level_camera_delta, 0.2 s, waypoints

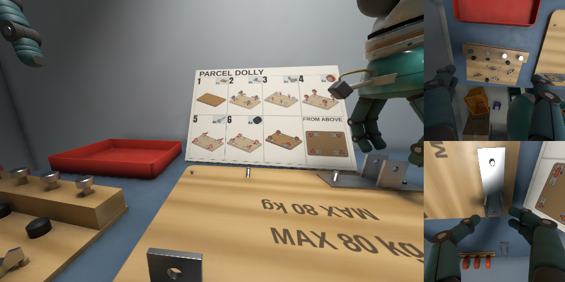R 301 71 224, 27 96 -1, 9 -1 100, 49, tips 0 -33 145, 12 32 146, -12 32 146. L -260 -52 172, 0 100 0, 99 0 -13, 126, tips 0 75 145, 12 -74 147, -12 -74 147. Base. Camera 156, 0 25 97, 100 0 0

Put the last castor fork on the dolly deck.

R538483501500501504501t500500500i500500500m500500500 L500500500 B500500500
